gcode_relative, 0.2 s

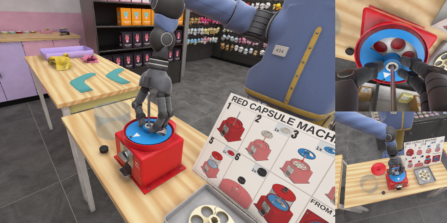R 781 -84 909, 25 14 -96, -38 92 3, 30, tips 0 -26 176, 15 27 178, -15 25 178. Camera 1028 379 1243, -50 -72 -48, -84 55 4

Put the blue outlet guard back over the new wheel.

G91 G1 X0.3 Y0.3 Z-0.4 A0.0 B0.0 C0.0 S34.4
M100 (thumb) 0.0 -9.7 2.1
M100 (index) 0.0 9.3 2.3
M100 (middle) 0.0 8.2 1.9
